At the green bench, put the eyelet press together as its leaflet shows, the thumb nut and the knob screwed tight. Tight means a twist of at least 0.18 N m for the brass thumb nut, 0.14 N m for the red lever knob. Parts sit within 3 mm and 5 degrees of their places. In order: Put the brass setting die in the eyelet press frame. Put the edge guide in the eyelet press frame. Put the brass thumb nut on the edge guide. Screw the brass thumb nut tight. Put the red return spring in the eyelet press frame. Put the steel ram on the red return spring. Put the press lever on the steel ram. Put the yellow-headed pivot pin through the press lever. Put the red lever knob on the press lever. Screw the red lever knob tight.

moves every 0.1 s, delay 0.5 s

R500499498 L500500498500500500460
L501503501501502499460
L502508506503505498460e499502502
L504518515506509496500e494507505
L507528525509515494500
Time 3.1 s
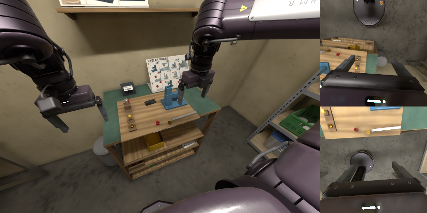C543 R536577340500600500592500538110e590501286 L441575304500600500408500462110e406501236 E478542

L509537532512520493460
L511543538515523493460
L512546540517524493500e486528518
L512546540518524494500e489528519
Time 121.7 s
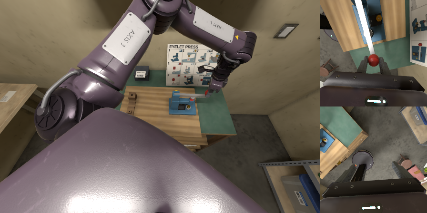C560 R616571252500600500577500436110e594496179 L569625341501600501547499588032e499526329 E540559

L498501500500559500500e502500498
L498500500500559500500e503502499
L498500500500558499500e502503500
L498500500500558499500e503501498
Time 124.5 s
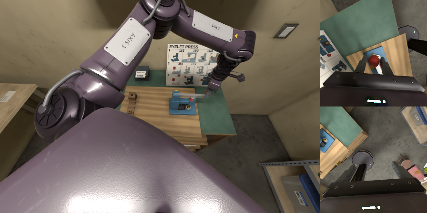C560 R616571252500600500577500436110e594496179 L569625341500600498461498408041e499529331 E540559

L499499499500442500500e502501499
L499499499500442500500e503502499
L498500499500442500500e503500498
L498499500500442500500e505499497
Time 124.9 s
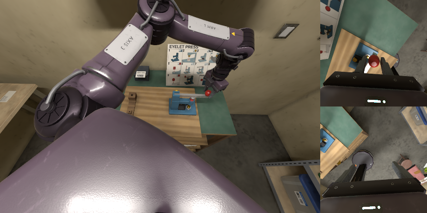C560 R616571252500600500577500436110e594496179 L569626341501600499548498412041e497535333 E540559

L499499500500442500500e503500498
L499499500500442500500e505500497
L499500499500442500500e506499496
L498500499500442500500e506501497
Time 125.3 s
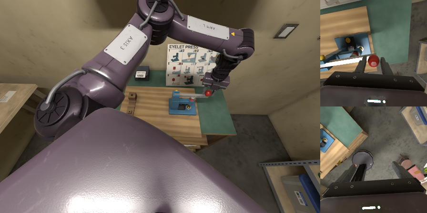C560 R616571252500600500577500436110e594496179 L569626341501600500598499482041e496535334 E540559

L498499500500442500500e506501497
L499499500500442500500e506499496
L498499500500444500487e505501497
L498499500500452500500e503501498
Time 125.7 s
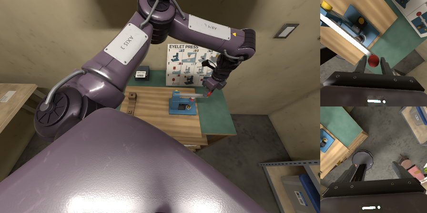C560 R616571252500600500577500436110e594496179 L569625341501600501576498565041e497534333 E540559

L498500500500466500500
L498499500500494500500e503499498
L498500499500522500500
L498500499500542499500
